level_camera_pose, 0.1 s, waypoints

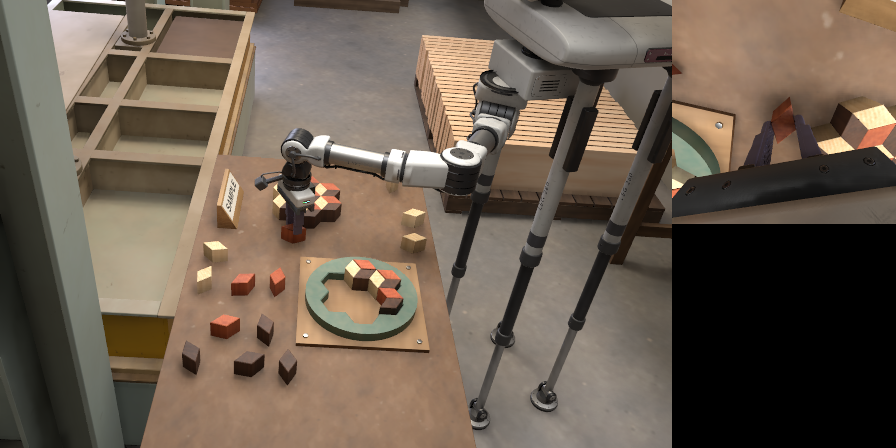R -19 974 1298, 1 100 0, -48 0 88, 30. Base. Camera 1020, 5 59 80, 100 -9 0
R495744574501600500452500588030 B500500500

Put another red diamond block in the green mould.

R499729570501600500452500588000
